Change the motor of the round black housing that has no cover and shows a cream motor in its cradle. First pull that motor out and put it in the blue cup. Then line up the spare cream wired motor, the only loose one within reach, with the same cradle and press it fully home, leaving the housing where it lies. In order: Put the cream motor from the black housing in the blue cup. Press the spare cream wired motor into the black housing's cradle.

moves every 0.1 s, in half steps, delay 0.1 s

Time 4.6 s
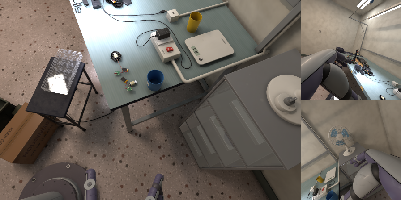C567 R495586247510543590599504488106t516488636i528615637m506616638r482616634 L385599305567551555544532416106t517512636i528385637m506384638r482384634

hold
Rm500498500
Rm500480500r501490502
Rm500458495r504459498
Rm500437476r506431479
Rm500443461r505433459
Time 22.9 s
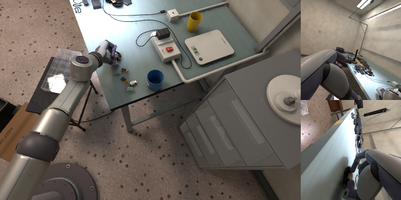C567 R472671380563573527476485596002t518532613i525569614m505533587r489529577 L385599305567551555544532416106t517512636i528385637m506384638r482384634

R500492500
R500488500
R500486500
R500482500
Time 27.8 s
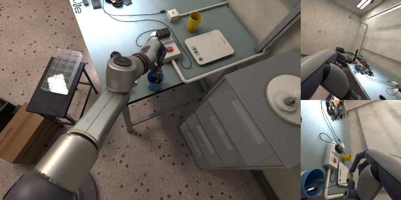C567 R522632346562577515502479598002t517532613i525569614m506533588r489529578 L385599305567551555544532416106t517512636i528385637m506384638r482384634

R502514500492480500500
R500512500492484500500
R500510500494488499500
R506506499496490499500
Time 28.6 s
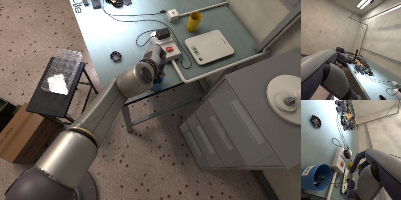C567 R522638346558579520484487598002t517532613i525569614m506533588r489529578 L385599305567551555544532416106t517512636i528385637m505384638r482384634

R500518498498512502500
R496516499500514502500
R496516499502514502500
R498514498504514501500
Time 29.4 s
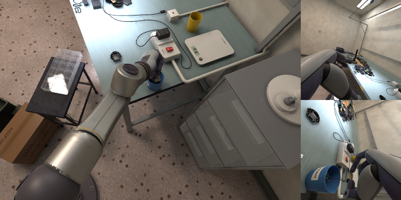C567 R520645345558581509504486599002t517532613i525569614m505533588r489529578 L385599305567551555544532416106t517512636i528385637m505384638r482384634

R498514498502514502500
R496514501500514502500
R496514501500514502500
R498514498500514502500
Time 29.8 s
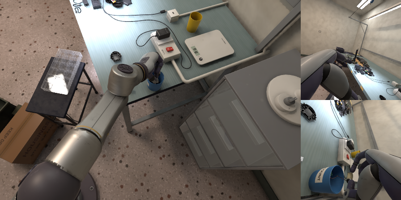C567 R520648345558582504514485598002t517532613i525569614m506533588r489529578 L385599305567551555544532416106t517512636i528385637m505384638r482384634

R500514498502514502500
R498514498502514502500
R498512498500514502500
R496512501500514502500
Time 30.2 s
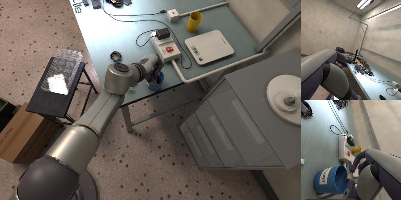C567 R519652344556583499525484596002t517532613i525569614m505533588r489529578 L385599305567551555544532416106t517512636i528385637m506384638r482384634

R496514501500512502500
R498514498500512502500
R498512498502512502500
R498510500500508502500
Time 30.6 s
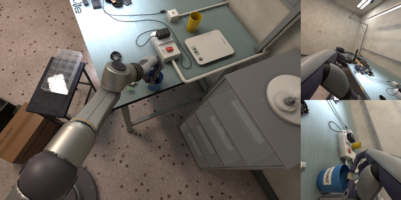C567 R519654343554584494534484593002t517532613i525569614m505533588r489529578 L385599305567551555544532416106t517512636i528385637m505384638r482384634

hold
R500498500
hold
hold
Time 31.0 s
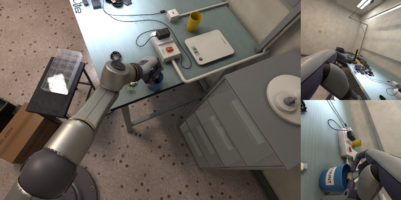C567 R518655343554584493537484592002t517532613i525569614m506533588r489529578 L385599305567551555544532416106t517512636i528385637m505384638r482384634

hold
Rt499500500i500498499
Rt499500500i500499500
Rt500499500i500501500
Rt500498500i500502500
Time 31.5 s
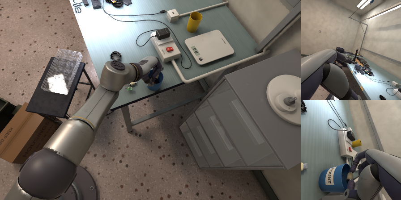C567 R518655343554584493536484592003t517532613i525568615m506533588r489529578 L385599305567551555544532416106t517512636i528385637m505384638r482384634

Rt500497500i500504500
Rt500497500i500506500m500501505r500501505
Rm500502508r500501507
Rm500502508r500501507
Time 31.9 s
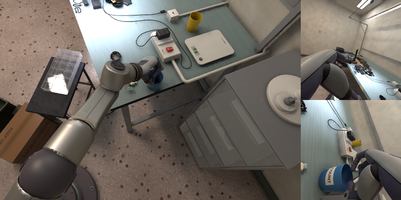C567 R518655343554584493536484592009t517528613i525574615m506534591r489529581 L385599305567551555544532416106t517512636i528385637m505384638r482384634

Rm500502505r500501505
Rr500501503
hold
R500498500m500500501r500500501
R500494500
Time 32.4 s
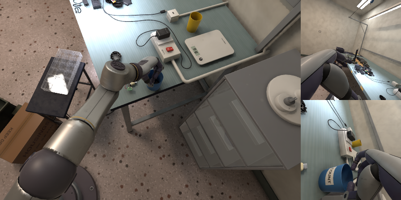C567 R518655343554584493536484592011t517528613i525575615m505536598r489531587 L385599305567551555544532416106t517512636i528385637m505384638r482384634

R500488500
R500484500
R500482500
R500484500
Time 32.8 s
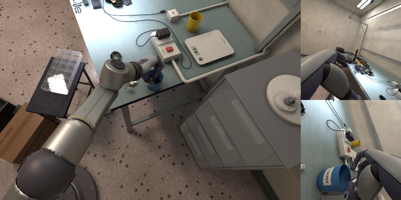C567 R518652343554584493536484592011t517528613i525575615m506536598r489530588 L385599305567551555544532416106t517512636i528385637m506384638r482384634

hold
hold
R500500500
hold
R496500501502502502500
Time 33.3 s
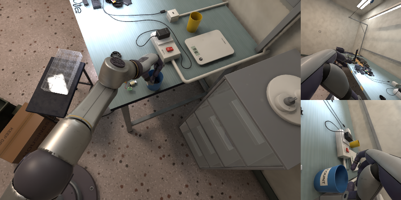C567 R518651343554584493536484592011t517528613i525575615m506536598r489530588 L385599305567551555544532416106t517512636i528385637m506384638r482384634

R488500502505508503500
R478498502506516509500
R468496504507524515500
R462496505509528516500
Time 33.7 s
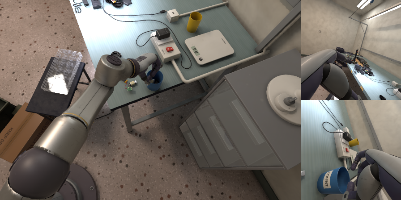C567 R514650344547588491548483586011t517528613i525575615m505536598r489530588 L385599305567551555544532416106t517512636i528385637m506384638r482384634

R458500504511530516500
R458504502511530516500
R458508504509530516500
R460514504510530518500
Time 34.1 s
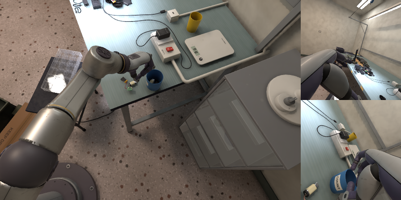C567 R504652345533594490568484571011t517528613i525575615m505536598r489530588 L385599305567551555544532416106t517512636i528385637m505384638r482384634

R462516503512530518500
R464518503512530518500
R464522503511530516500
R467528500509530516500
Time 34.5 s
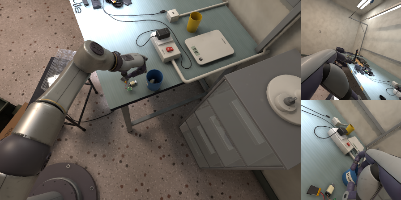C567 R495656346517598494585489552011t517528613i525575615m505536598r489530588 L385599305567551555544532416106t517512636i528385637m506384638r482384634

R475536499509528516500
R485542497509522515500
R497544496505512507500
R504536497500504502500
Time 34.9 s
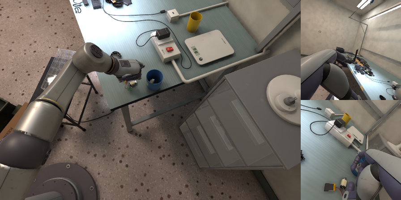C567 R491665346507600498593495537011t517528613i525575615m505536598r489530588 L385599305567551555544532416106t517512636i528385637m506384638r482384634

R502520498
R500504498500500500500
hold
hold
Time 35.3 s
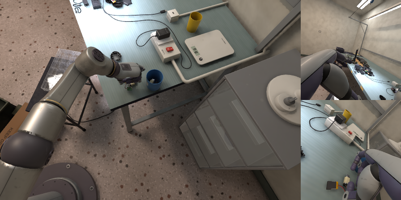C567 R491667345506600498593495537011t517528613i525575615m506536598r489530588 L385599305567551555544532416106t517512636i528385637m506384638r482384634

R502514498500502500500
R502526498500504500500
R502530498500504500500
R502524498
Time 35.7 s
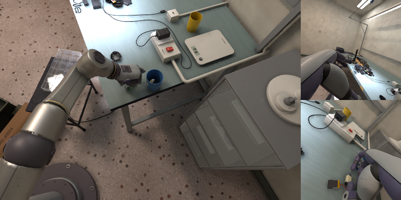C567 R492671345506600497594495535011t517528613i525575615m505536598r489530588 L385599305567551555544532416106t517512636i528385637m505384638r482384634

R502520498500502500500
R500514498
hold
hold
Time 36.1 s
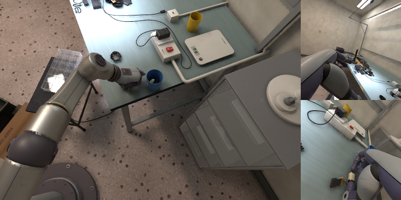C567 R492675344506600497594495534011t517528613i525575615m506536598r489530588 L385599305567551555544532416106t517512636i528385637m506384638r482384634

Ri500499500
hold
Rt501502500i500497500
Rt500505500i499495500
Ri499495500
Ri500495500
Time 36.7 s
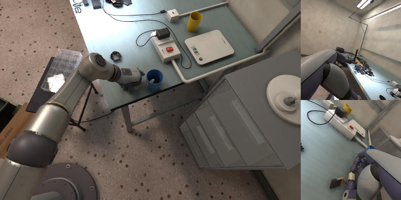C567 R492674344506600497594495534006t517531613i525571615m506536598r489530588 L385599305567551555544532416106t517512636i528385637m505384638r482384634

Rt501499500i500499499
Rt501501499i500497498m500499496r500499496
Ri500498498m500498495r500498495
Rt500504498i500497498m500498495r500499495
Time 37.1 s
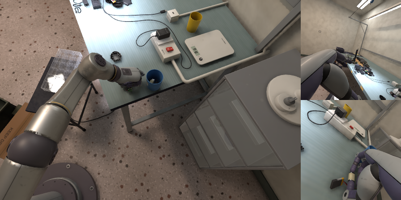C567 R492674344506600497594495534005t517531613i525569614m505535595r489529585 L385599305567551555544532416106t517512636i528385637m506384638r482384634

Ri500497499m500498495r500499495
Rm500498495r500499495
Rm500498495r500499495
Rm500499495r500499495
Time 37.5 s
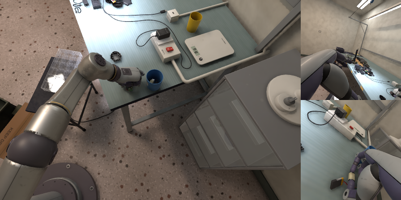C567 R492674344506600498594495534002t517532613i525569614m506532589r489528579 L385599305567551555544532416106t517512636i528385637m506384638r482384634

R500504500500498500500t500502499m500499495r500500495
R500504500500492500500
R500504500500484500500m500500497r500501497
R498504498500476500500
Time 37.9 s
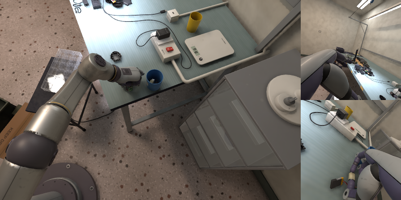C567 R492674345507600498592494540002t517532613i525569614m505532584r489528573 L385599305567551555544532416106t517512636i528385637m506384638r482384634

R498504498498470502500
R498504498498470502500
R496504499500468502500
R496502499500468502500
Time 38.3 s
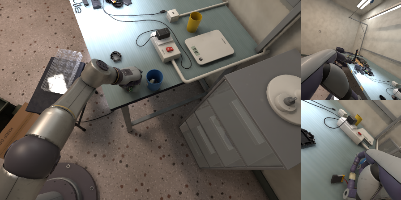C567 R491674345507600499580495560002t517532613i525569614m505532583r489529572 L385599305567551555544532416106t517512636i528385637m506384638r482384634

R496502499500468502500
R496502499500468502500
R498500498500468500500t500502499
R498500500500470500500i500497499r500500501
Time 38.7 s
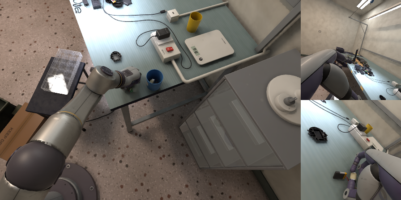C567 R490675344507600500563495577001t517533612i525569614m506532583r489529572 L385599305567551555544532416106t517512636i528385637m506384638r482384634

R498500500500472502500t500501500m500501502r500500503
R498500500502476502500m500501503r500500504
R500500500502482500500m500501504r500500504
R498500500500490500500
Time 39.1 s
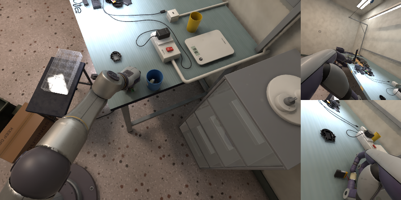C567 R490675345507600502548495588002t517533613i525569614m505533586r489529576 L385599305567551555544532416106t517512636i528385637m505384638r482384634

hold
hold
hold
R502500500
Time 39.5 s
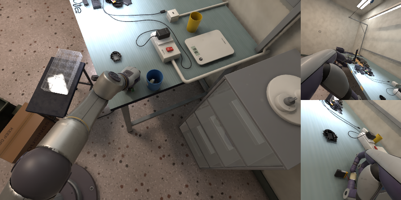C567 R490675345507600502547495588002t517533613i525569614m505533587r489529577 L385599305567551555544532416106t517512636i528385637m506384638r482384634

R504500499
R505500497
R505500497
R505502497
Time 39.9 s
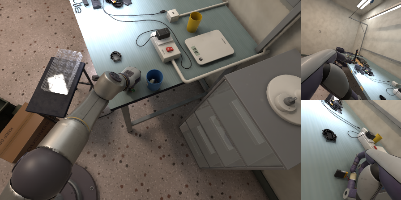C567 R490675344507600502547495588002t517532613i525569614m505533587r489529577 L385599305567551555544532416106t517512636i528385637m506384638r482384634

R506502499
R506502499
hold
hold
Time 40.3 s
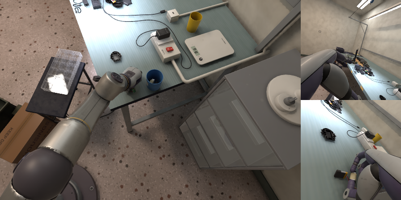C567 R491675344507600502547495588002t517532613i525569614m506533587r489529577 L385599305567551555544532416106t517512636i528385637m506384638r482384634

hold
R502500498
R502498498
R500496500t499501499i500498500
R498494502m500500501
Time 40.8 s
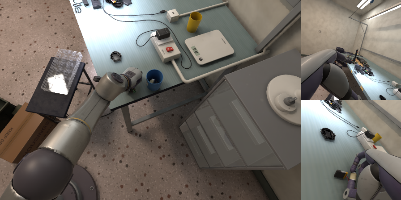C567 R491674344507600502547495588002t517532613i525569614m505533587r489529577 L385599305567551555544532416106t517512636i528385637m505384638r482384634

R500492500i500498499r500500501
R500492500t500501499
hold
R500496500
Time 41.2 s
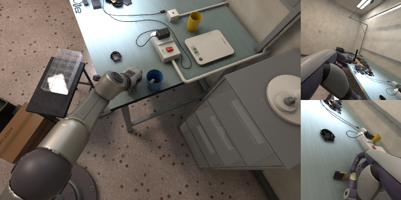C567 R491673344507600502547495588002t517533613i525569615m506533588r489529578 L385599305567551555544532416106t517512636i528385637m506384638r482384634

hold
hold
hold
R498500502501500506500
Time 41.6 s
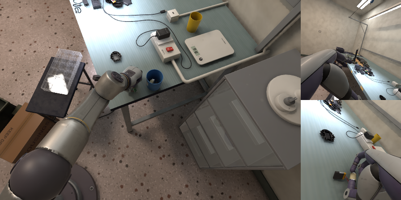C567 R491673344507600502547495588002t517533613i525569615m506533588r489529578 L385599305567551555544532416106t517512636i528385637m506384638r482384634

R497502505504500511500
R495502505505500513500
R495502503505500515500
R495502503507500515500i500497498
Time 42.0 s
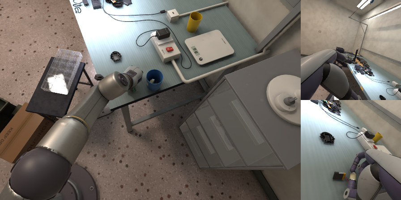C567 R490673345496600506547496588002t517533613i525569615m505533588r489529578 L385599305567551555544532416106t517512636i528385637m505384638r482384634

R495504505507500515500r500500499
R495504503504500511500m500500499
R495504503502500508500
Rm500500498r500500499
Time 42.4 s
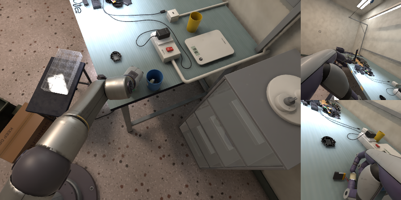C567 R489674346488599510548497588002t517533613i525569615m505533587r489529577 L385599305567551555544532416106t517512636i528385637m506384638r482384634

R498502500500500502500r500500498
R500502500
Rm500500499
Rr500500499
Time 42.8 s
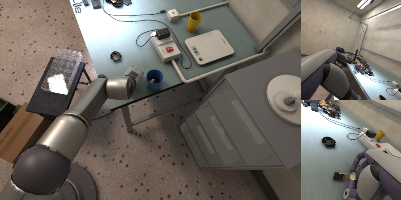C567 R489674346487599510548497588002t517533613i525569615m506533585r489529575 L385599305567551555544532416106t517512636i528385637m506384638r482384634

hold
Ri500499500
Rt500499500i500501500m500500501r500500501
Rt500498500i500502500
Rt500497501i500503500
R500500500t500497500i500503500
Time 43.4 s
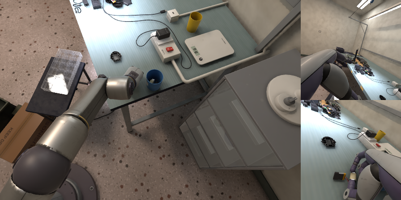C567 R489674346487599510548497588005t517531613i525571615m506533586r489529576 L385599305567551555544532416106t517512636i528385637m506384638r482384634

Rt500497500i500504500
Rm500501504r500500504
Rm500502508r500501508
Rm500502509r500501509
Rm500502507r500501507
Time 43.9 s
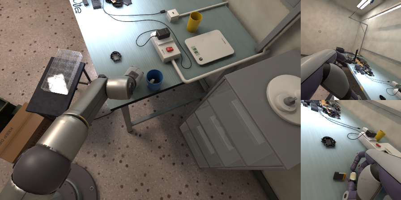C567 R489674346487599510548497588010t517528613i525575615m505535594r489529583 L385599305567551555544532416106t517512636i528385637m505384638r482384634

R500496500m500501504r500501504
R500492500m500501503
R500480500r500501501
R500468500499500496500
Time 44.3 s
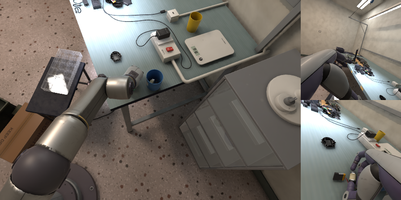C567 R489672346487599510548498588011t517528613i525575615m505536598r489530587 L385599305567551555544532416106t517512636i528385637m505384638r482384634

R502470500495502487500r500500501
R500484500491502477500
R496494503489502474500
R495496503488502470500
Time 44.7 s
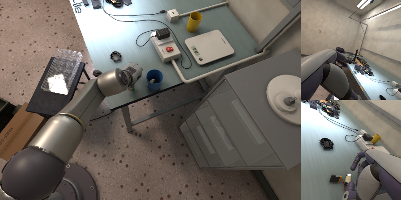C567 R489668345501600504548496587011t517528613i525575615m506536599r489530588 L385599305567551555544532416106t517512636i528385637m506384638r482384634

R497498505489504467500
R499496504489504467500
R500498502487502468500
R500498502487502468500
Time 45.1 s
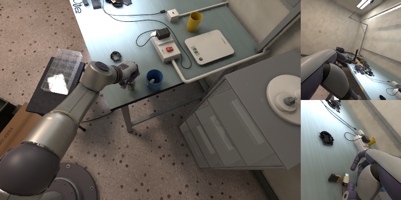C567 R490667346526597495549492587011t517528613i525575615m505536599r489530588 L385599305567551555544532416106t517512636i528385637m505384638r482384634

R498500502487502468500
R498498502487502468500
R498498502487504468500
R498500502487504468500
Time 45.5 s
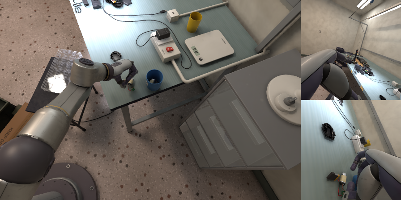C567 R491666346548587485549488586011t517528613i525575615m506536599r489530588 L385599305567551555544532416106t517512636i528385637m505384638r482384634

R498500502488502470500
R498502500490502471500
R500506500492502479500
R500508500495502487500
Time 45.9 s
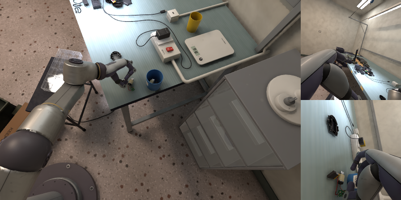C567 R491666346563574478548485587011t517528613i525575615m506536599r489530588 L385599305567551555544532416106t517512636i528385637m506384638r482384634

hold
R500502500500500498500
R500500500
hold
R498500498
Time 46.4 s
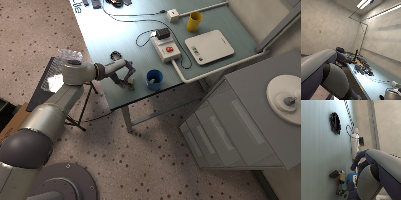C567 R491667345565572477548484586011t517528613i525575615m505536599r489530588 L385599305567551555544532416106t517512636i528385637m506384638r482384634

R486502491496500501500
R472504481494500501500
R462504475495502503500
R460508475495502503500
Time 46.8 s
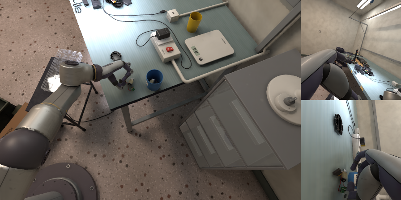C567 R487667343565572475548487587011t517528613i525575615m505536599r489530588 L385599305567551555544532416106t517512636i528385637m505384638r482384634

R473514485
R489520496
R500520502498502500500
R504514507
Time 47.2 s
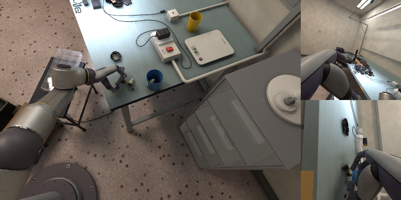C567 R482671340564572473549489587011t517528613i525575615m505536599r489530588 L385599305567551555544532416106t517512636i528385637m505384638r482384634

R502512508
R502506508
R503488505
R505472503500498500500
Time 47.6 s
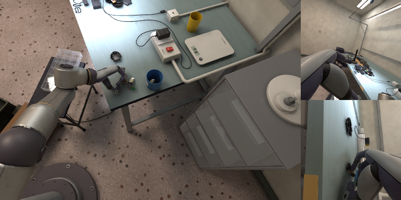C567 R483672342564572472549490586011t517528613i525575615m505536599r489530588 L385599305567551555544532416106t517512636i528385637m506384638r482384634

R521472512504496499500
R535482522506494499500
R539492523505494497500
R533494520505494497500
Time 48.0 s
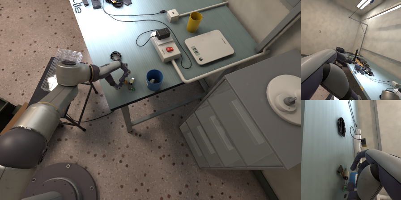C567 R488667345565572476546487588011t517528613i525575615m505536599r489530588 L385599305567551555544532416106t517512636i528385637m506384638r482384634

R520498510504496499500
hold
hold
hold
